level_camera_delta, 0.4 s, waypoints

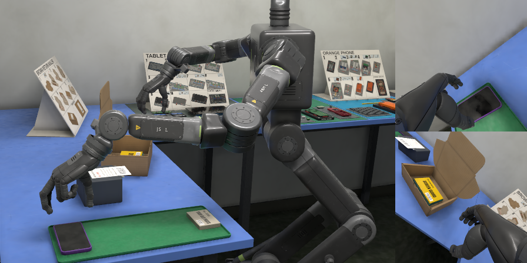R -148 480 1943, 0 100 0, -90 0 -43, 62, tips 15 8 124, 21 85 125, 4 85 125, -12 86 121, -27 88 109. L -284 526 1154, 0 100 0, 92 0 38, 80, tips 15 1 125, 24 -94 126, 6 -94 125, -10 -40 66, -21 -39 59. Base. Camera 623, 1 28 96, 100 -4 0

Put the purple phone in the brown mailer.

R500500500500500500499t500500500i500500500m500500500r500500500 L507572504500501500501t500500500i500500500m500500500r500500500l499500500 B500500500
